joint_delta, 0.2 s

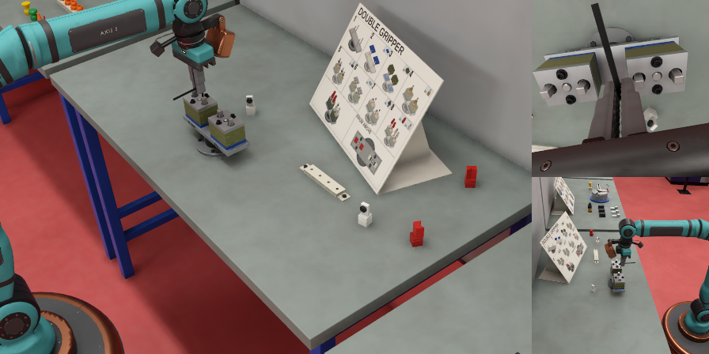R joints 2 0 92 0 87 -8, 661 -22 172, 1 0 -100, -10 100 -1, 4. Base. Camera -32 -1460 1119, 40 68 -62, 82 -56 -8

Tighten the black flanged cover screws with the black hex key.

R520501499504500180496 B500500500
